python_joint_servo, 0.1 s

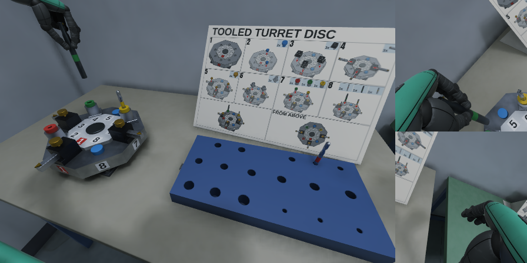R joints 108 87 -49 118 84 -112 48, 372 -400 306, 0 1 -100, 90 -43 0, 96, tips 15 -12 123, 21 106 124, 4 106 125, -13 107 122, -28 104 102. L joints 118 66 -70 55 92 -91 -26, 543 530 290, 3 -1 -100, -96 29 -3, 5, tips 15 -36 124, 23 -53 125, 5 -59 126, -10 -43 56, -22 -42 51. Torso joints 222. Base. Head 17 32. Camera 152 27 387, 72 25 -64, 29 -96 -4
right.servo_j([1.886, 1.525, -0.854, 2.068, 1.460, -1.955, 0.842])
right.gripper.move(0.096)
right.move_thumb(0.015, -0.012, 0.123)
right.move_index(0.021, 0.106, 0.124)
right.move_middle(0.004, 0.106, 0.125)
right.move_ring(-0.013, 0.107, 0.122)
right.move_little(-0.028, 0.104, 0.102)
left.servo_j([2.056, 1.157, -1.219, 0.960, 1.613, -1.584, -0.445])
left.gripper.move(0.005)
left.move_thumb(0.015, -0.036, 0.124)
left.move_index(0.023, -0.053, 0.125)
left.move_middle(0.005, -0.059, 0.126)
left.move_ring(-0.010, -0.043, 0.056)
left.move_little(-0.022, -0.042, 0.051)
torso.move(0.222)
base.move(0.000, 0.000, 0.000)
head.move(0.300, 0.555)

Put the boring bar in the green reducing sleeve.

right.servo_j([1.885, 1.527, -0.854, 2.069, 1.461, -1.954, 0.843])
left.servo_j([2.020, 1.183, -1.273, 0.871, 1.647, -1.512, -0.556])
left.gripper.move(0.000)
left.move_thumb(0.015, -0.050, 0.119)
left.move_index(0.022, -0.048, 0.124)
left.move_middle(0.005, -0.049, 0.121)
left.move_ring(-0.010, -0.042, 0.056)
left.move_little(-0.021, -0.041, 0.051)
